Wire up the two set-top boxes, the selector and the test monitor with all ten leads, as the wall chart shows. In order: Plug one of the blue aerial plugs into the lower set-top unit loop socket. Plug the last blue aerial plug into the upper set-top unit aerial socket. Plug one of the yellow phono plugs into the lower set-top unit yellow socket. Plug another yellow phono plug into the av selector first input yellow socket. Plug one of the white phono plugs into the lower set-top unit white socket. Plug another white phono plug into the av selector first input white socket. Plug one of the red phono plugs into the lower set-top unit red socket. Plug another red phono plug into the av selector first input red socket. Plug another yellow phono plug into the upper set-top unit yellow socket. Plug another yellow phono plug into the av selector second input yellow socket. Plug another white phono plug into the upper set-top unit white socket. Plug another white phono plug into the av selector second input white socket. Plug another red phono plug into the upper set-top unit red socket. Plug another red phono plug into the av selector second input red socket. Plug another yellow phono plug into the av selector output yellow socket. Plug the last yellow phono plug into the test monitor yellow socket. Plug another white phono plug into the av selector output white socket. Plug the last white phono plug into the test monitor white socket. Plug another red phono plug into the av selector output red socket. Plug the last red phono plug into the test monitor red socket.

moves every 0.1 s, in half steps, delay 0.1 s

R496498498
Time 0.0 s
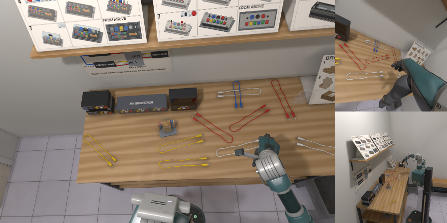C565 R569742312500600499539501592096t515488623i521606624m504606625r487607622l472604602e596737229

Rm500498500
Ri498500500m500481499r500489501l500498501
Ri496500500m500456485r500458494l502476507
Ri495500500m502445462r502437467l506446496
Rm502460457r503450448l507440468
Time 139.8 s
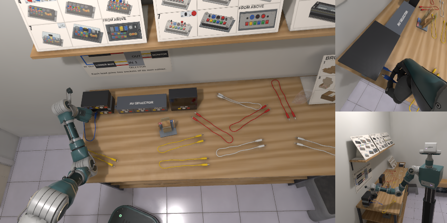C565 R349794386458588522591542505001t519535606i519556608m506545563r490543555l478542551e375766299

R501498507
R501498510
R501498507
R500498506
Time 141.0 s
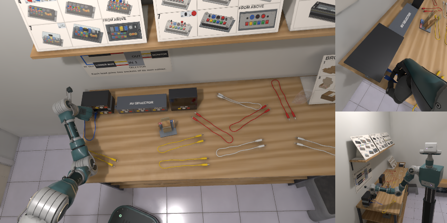C565 R349795388458588522590542506000t517536606i519556608m506545563r490543556l478542551e374765301

R498494513i505479484
R498496515r500500499
R499496517
R500496518
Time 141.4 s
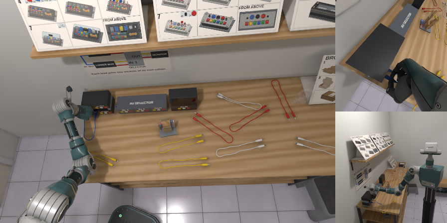C565 R349794390458588522591542506000t517536606i519556608m506545563r490543556l479541551e373764303

hold
R499496511
hold
hold
R500498500t502511494i502488493
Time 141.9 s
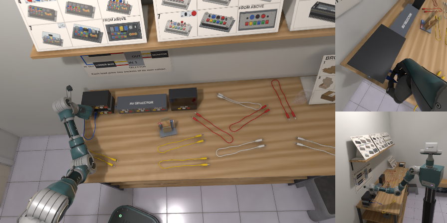C565 R349795390458588522591542505000t517536606i519556608m506545563r490543556l479541551e373764303

R501498489500500500500t501500500i500499500
R501498489t500499500i499501500
Rt499498499i497501499
Rt499498499i499502499
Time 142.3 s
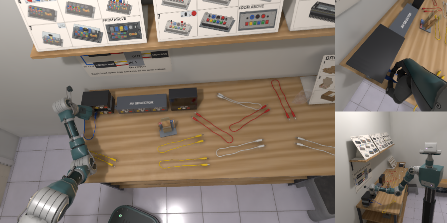C565 R349795390458588522591542505002t518535606i519557609m506545563r490543556l479541551e374765302

Rt499497500i499502499
Rt499493501i498508500m500499504r500498504l500500502
Rt500496501i499507500m500498507r500499504l500499503
R504492496m500498507r500498507l501498506
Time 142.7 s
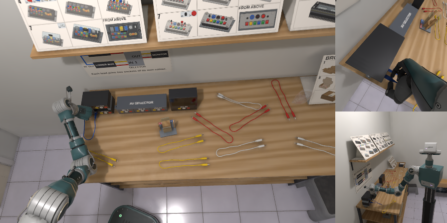C565 R349795389458588522591542505009t517529606i518563608m506544565r490542558l478541552e374765302

R509484492i500501500m500500506l500499504
R512472484m500501504r500500503l500500503e514502501
R513464472501502501500m500501503r500500502l500500502e514504495
R514458455501504501500r500500502
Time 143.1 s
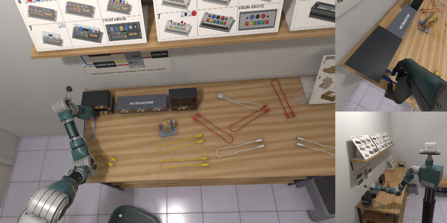C565 R350791387458588522591542505011t517529606i517566608m506543573r490541563l478540557e376766301

R510460440501506501500m500500501l500500502
R506466444503506500500m500500501r500500502
R504474456l500500501e454514463
R501486475e442508471
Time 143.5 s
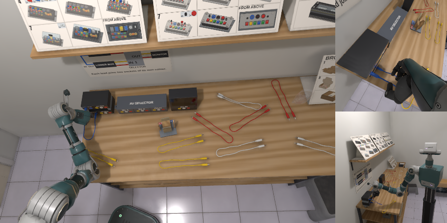C565 R352783376458587526591542503011t517529606i517566608m506543574r490541566l478540559e374769293

hold
hold
hold
hold
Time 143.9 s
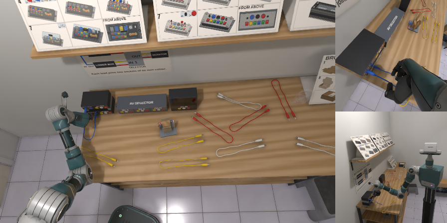C565 R352782375459587525591542502011t517529606i517566608m506543574r490541566l478540559e370770292

hold
R507502481500514497500t500494501i499505500e474502483
R513508461500528494500t499489501i498511499e447504459
R520514436499544490500t498487504i498515504e425504438
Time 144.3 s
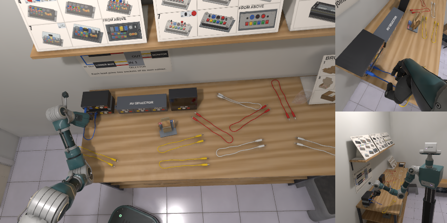C565 R354783373461588528591541496016t517525607i517569608m506543574r490541566l478540559e364770287

R527516422498556486500t497485511i498516513e417500429
R532520415495562486500t499485515i499514516e417492432
R534522418494564487500t501485512i500512511e425484441
R534522424492564485500t502492506e432478454
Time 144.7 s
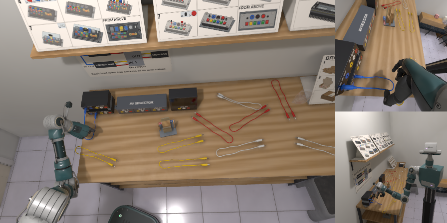C565 R360787357482591537585534459046t515506621i515590623m506543574r490541566l478540559e348769273

R535522431489564485500e438472470
R534520442489564488500t501499500e442468490
R534520451488564489500t500499500e446466508
R535522458486562491500t498499500e450464526
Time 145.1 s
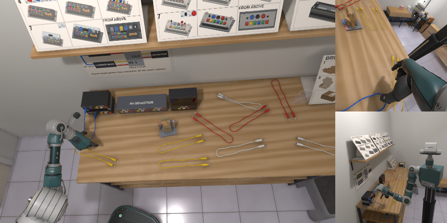C565 R369792344506594534560524423054t517500624i515594625m506543574r490541566l478540559e336763269

R536522465486562491500e458460540
R535520474486564494500t499500500e466456555
R537518478486564496500e469450571
R536518481486562499500e473442584
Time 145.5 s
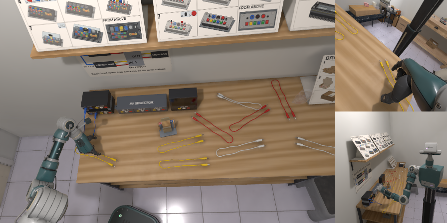C565 R377797336523596517519513403054t515500624i515594625m506543574r490541566l478540559e328754280

R536518484486560499500e482436591
R532516488487554501500e495440590
R526514490490546501500e507448583
R520510493493534501500e511458566
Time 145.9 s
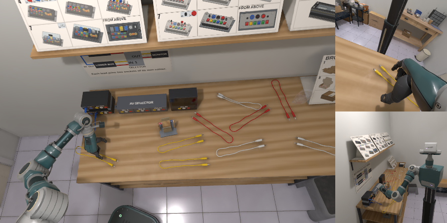C565 R384801332526597497477503403054t515500624i515594625m506543574r490541566l478540559e326742298

R514506495496522501500e510466547
R507502496e508482527
R503500497500504500500e505494512
hold
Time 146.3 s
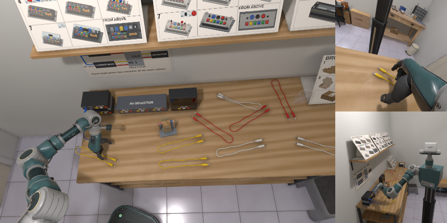C565 R386803331524597491464500407054t515500624i515594625m506543574r490541566l478540559e327737304

R502498496500500500500
R503498497
R513504494504500499500e501492507
R525512491509500498500e499484514
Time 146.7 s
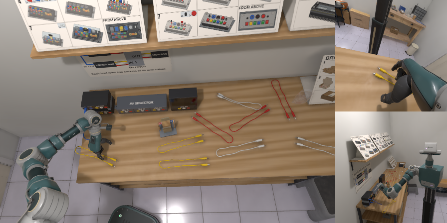C565 R387803331524597491464501407054t515500624i515594625m506543574r490541566l478540559e327736304

R537516488512500495500e501484516
R543520485514500495500e505488514
R543522483514500495500e507500507
R539524484513500496500
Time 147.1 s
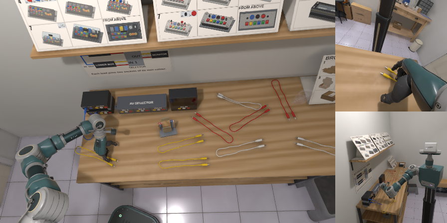C565 R395807329528596500464511407054t515500624i515594625m506543574r490541566l478540559e327734306

R530524489509500498500
R517524492506500497500
R509522495
R502516496
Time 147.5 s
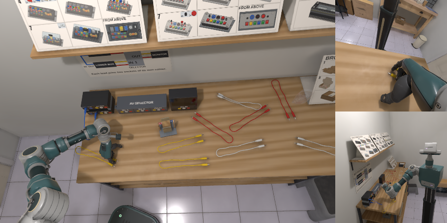C565 R400812327529595504464515408054t515500624i515594625m506543574r490541566l478540559e329738306

R500508497
hold
R500498494
R498498489
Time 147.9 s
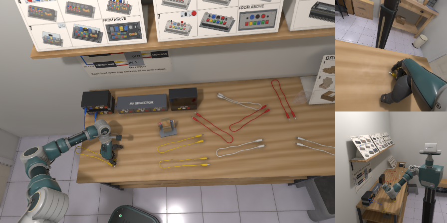C565 R400814327530595504464515408054t515500624i515594625m506543574r490541566l478540559e329738305

R491500481
R484500476
R478500479
R473500484
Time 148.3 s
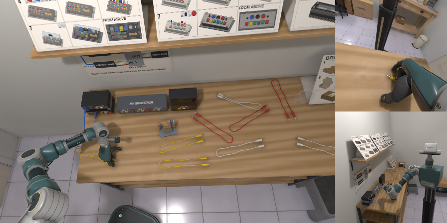C565 R397814323530595505464515408054t515500624i515594625m506543574r490541566l478540559e326737302

R474498489
R478496493
R489490497
R497480500
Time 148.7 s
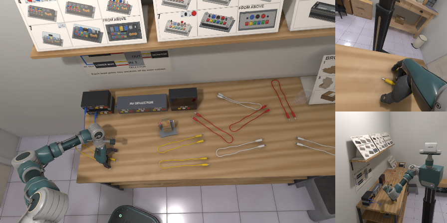C565 R392813322530595504464515408054t515500624i515594625m506543574r490541566l478540559e323736300

R497468508496500501500
R492464518490500504500
R489472526484500506500
R488482532483500508500
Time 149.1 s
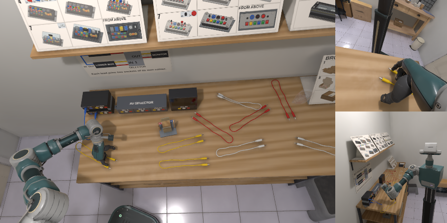C565 R390807326527596498464508407054t515500624i515594625m506543574r490541566l478540559e323732304

R491488526486500505500
R493492517490500504500
R497494505
hold
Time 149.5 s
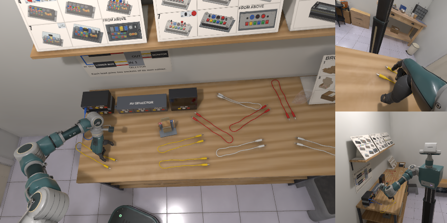C565 R388805330524597490464500407054t515500624i515594625m506543574r490541566l478540559e327732308

hold
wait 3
R500502497
hold
hold
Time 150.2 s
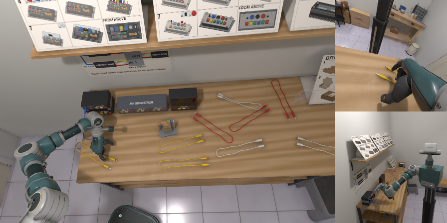C565 R388805330524597491464500407054t515500624i515594625m506543574r490541566l478540559e327732308

hold
R502502496t500504499i500495498
R502504493t500509494i500489489
R500506492t500512487i500487484
R500506492500498500500t501511484i501489485
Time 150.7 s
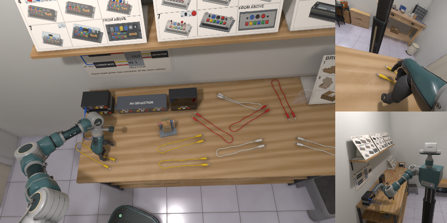C565 R388806330524597490464500407042t515507621i515584619m506543574r490541566l478540559e327732308

R502506493t501509488i501490492
R502506493t501512494i501490498
R502506493t501510498i501493500
R502506493t501509499i501495500
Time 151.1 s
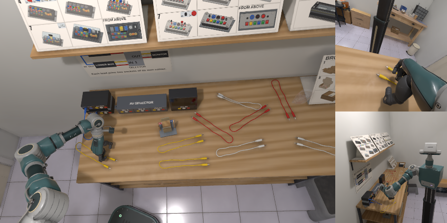C565 R388808329524597491464500407021t516521607i517571608m506543574r490541566l478540559e327733307

R503506492t500501500i500498499
R502508490t500503498i501492496m500500498r500500498l501500499
R505522482500498500500t500497500i500498500m500501500r500499500l501499500
R506538473t501502500m500500501
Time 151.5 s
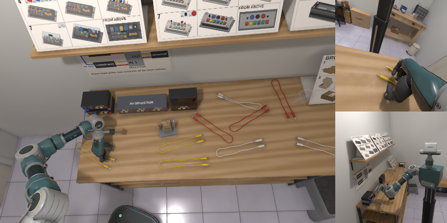C565 R388810327524597491464500407012t517527606i518564606m506543573r490541565l479540559e327735306

R507542475500498500500t501506498i501495499m500500499r500500499l500500499
R505536485t500501500i500500501m500500501r499500500l500500501
R506526492t500502500i500498500m500501500l500501500
R503516495t500499501i499503501m500500501r500500501l500500501
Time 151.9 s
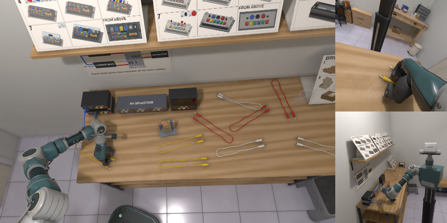C565 R390818323524597491466500406009t518529605i518563607m506544574r490540566l479539559e329739304

R503506497t500500501
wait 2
R500500497
hold
R500502497
